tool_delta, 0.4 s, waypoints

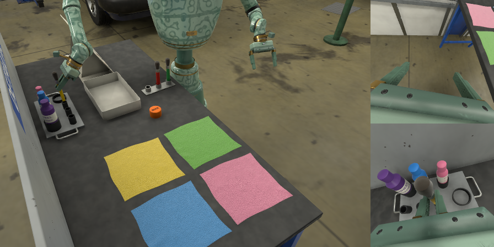R -594 740 1132, -60 71 -38, -53 2 85, 14. L 417 726 1321, 17 77 -62, -96 0 -26, 110. Base. Camera 885, 0 65 76, 100 0 0

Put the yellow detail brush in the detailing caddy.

R497503503500500500496
